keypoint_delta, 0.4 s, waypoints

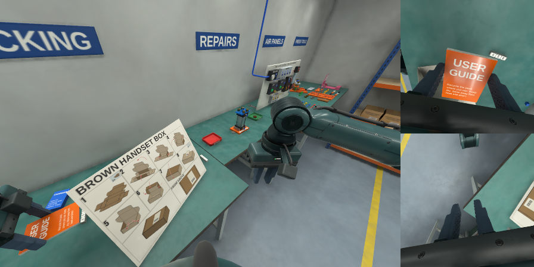R 182 333 250, 0 100 1, -100 0 -2, 24. L -404 387 143, 16 98 12, -60 0 80, 74. Base. Camera 554, 0 57 82, 100 0 0

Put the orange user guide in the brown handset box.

R500500500 L500500501503500495498500502 B558443625
